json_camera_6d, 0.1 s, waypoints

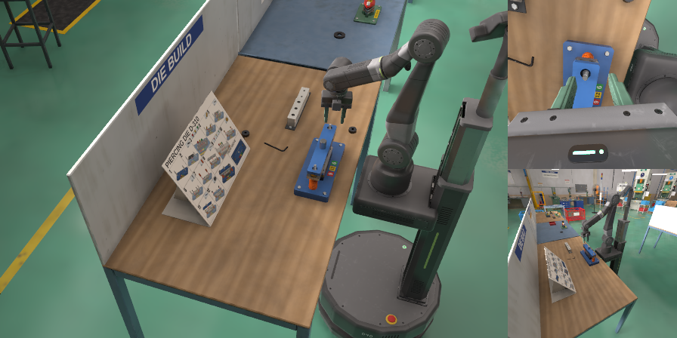R 305 -189 2018, 1 70 71, 99 7 -8, 50. Base. Camera 1493, -2 -70 -72
{"arm": {"position": [0.305, -0.189, 2.018], "rotation": [0.105, -0.711, 0.695, 0.994, 0.065, -0.083], "gripper": 0.050}, "base": [0.000, 0.000, 0.000]}

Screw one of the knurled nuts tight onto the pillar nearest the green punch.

{"arm": {"position": [0.335, -0.199, 2.053], "rotation": [0.017, -0.723, 0.691, 1.000, 0.001, -0.024], "gripper": 0.050}, "base": [0.000, 0.000, 0.000]}
